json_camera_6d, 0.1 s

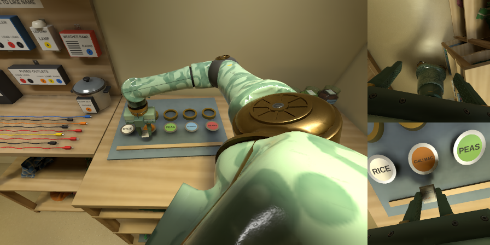R -162 41 679, 1 71 71, 100 -5 4, 30. L -527 240 318, 3 72 69, 51 -60 61, 110. Base. Head -59 45. Camera 580, 0 -71 -70
{"right": {"position": [-0.162, 0.041, 0.679], "rotation": [-0.058, -0.707, 0.705, 0.998, -0.045, 0.037], "gripper": 0.030}, "left": {"position": [-0.527, 0.240, 0.318], "rotation": [-0.859, -0.336, 0.386, 0.511, -0.603, 0.613], "gripper": 0.110}, "base": [0.000, 0.000, 0.000], "head": [-1.035, 0.779]}

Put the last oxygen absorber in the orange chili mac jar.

{"right": {"position": [-0.110, 0.018, 0.685], "rotation": [-0.057, -0.704, 0.708, 0.998, -0.048, 0.033], "gripper": 0.028}, "left": {"position": [-0.527, 0.240, 0.318], "rotation": [-0.859, -0.336, 0.386, 0.511, -0.602, 0.613], "gripper": 0.110}, "base": [0.000, 0.000, 0.000], "head": [-1.034, 0.779]}
